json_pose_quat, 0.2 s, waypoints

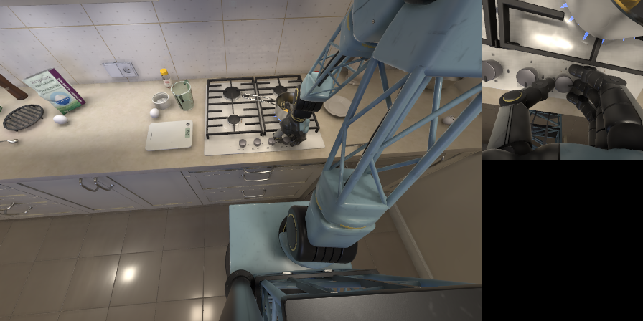R 497 -39 28, 14 1 -99, 17 -98 2, 34, tips 0 -26 175, 30 19 176, 0 31 179, -30 20 176. Base. Camera 6 200 713, 49 -2 -87, -5 -100 0
{"arm": {"position": [0.497, -0.039, 0.028], "rotation": [0.003, 0.994, 0.087, 0.069], "gripper": 0.034, "thumb": [0.000, -0.026, 0.175], "index": [0.030, 0.019, 0.176], "middle": [0.000, 0.031, 0.179], "ring": [-0.030, 0.020, 0.176]}, "base": [0.000, 0.000, 0.000]}

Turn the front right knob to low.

{"arm": {"rotation": [0.004, 0.994, 0.087, 0.069], "gripper": 0.035, "thumb": [0.000, -0.027, 0.175], "index": [0.030, 0.020, 0.176], "middle": [0.000, 0.032, 0.179], "ring": [-0.030, 0.022, 0.176]}}
